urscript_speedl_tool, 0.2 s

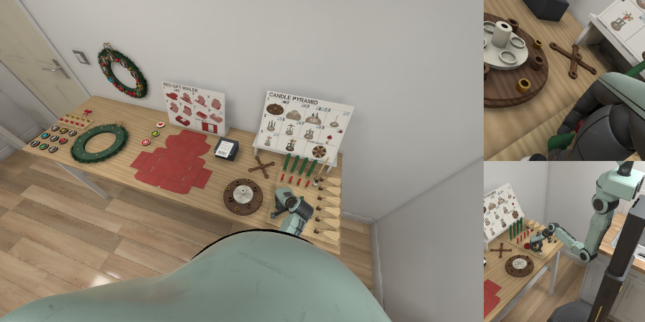R 185 898 391, 0 100 0, -12 0 99, 8, tips 20 36 148, 21 73 150, 8 53 86, -14 49 76. Base. Camera 936, 0 80 60, 100 0 0

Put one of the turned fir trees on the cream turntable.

speedl(in_tool([0.000, 0.000, -0.045, 0.00, 0.00, 0.00]), a=5)
rq_move(255)
set_thumb([-0.001, 0.007, 0.001])
set_index([-0.003, -0.005, 0.001])
set_middle([0.000, 0.000, -0.009])
set_ring([0.000, 0.003, -0.009])
set_base([0.000, 0.000, 0.00])
